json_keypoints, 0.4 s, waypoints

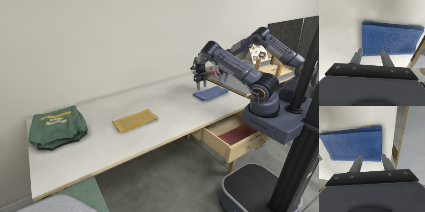R 591 -109 917, 0 19 -98, 1 -98 -19, 57. L 591 120 918, 0 -20 -98, 0 -98 20, 54. Base. Camera -461 1149 1589, 74 -45 -50, -53 -85 -3
{"right": {"points": [591.6, -132.2, 1035.0, 590.9, -71.3, 924.6, 591.5, -147.0, 909.8]}, "left": {"points": [590.4, 144.1, 1035.4, 591.0, 84.0, 925.1, 590.7, 156.7, 910.4]}, "base": [0.0, 0.0, 0.000]}

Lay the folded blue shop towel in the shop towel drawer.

{"right": {"points": [594.2, -133.5, 1026.8, 593.3, -72.6, 916.4, 593.9, -148.3, 901.6]}, "left": {"points": [592.8, 143.7, 1027.3, 593.3, 83.6, 917.0, 593.0, 156.3, 902.3]}, "base": [0.1, -0.1, 0.000]}
